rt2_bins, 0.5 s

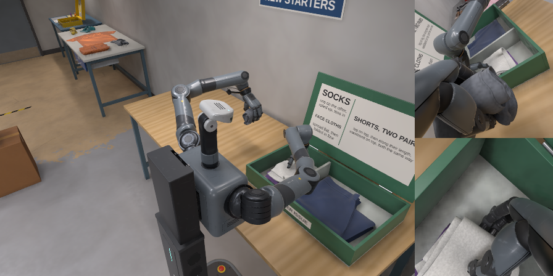R 603 71 50, -58 -1 -81, 81 1 -58, 50, tips 17 13 124, 27 80 124, 6 80 125, -16 80 121. L 534 338 254, 0 0 -100, -15 99 0, 25, tips 16 -27 123, 25 -68 124, 6 -68 124, -14 -63 121. Base. Camera -377 -724 1076, 42 71 -56, 84 -54 -6

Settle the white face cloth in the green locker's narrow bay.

0 121 128 128 128 128 128 125 128 129 128 128 128 128 128 128 128 128 128 128 128 128 128 128 128 128 192 128 128 128 128 128 128 128 128 128 128 128 128 128 128 128
